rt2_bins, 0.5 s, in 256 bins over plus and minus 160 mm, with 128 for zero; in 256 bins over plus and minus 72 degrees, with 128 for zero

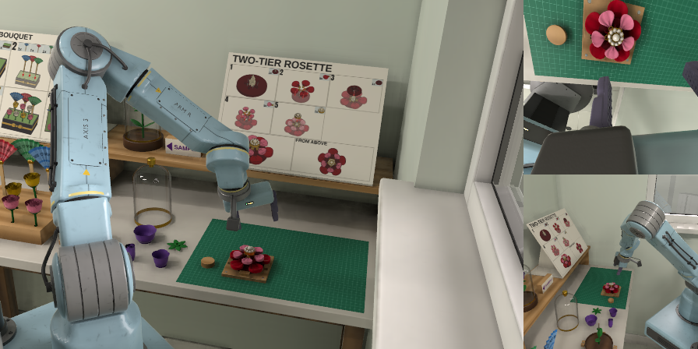R 457 109 140, 28 8 -96, 84 -50 20, 72. Camera -261 -729 775, 61 67 -42, 75 -66 5

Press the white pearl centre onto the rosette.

1 128 128 128 128 128 128 0
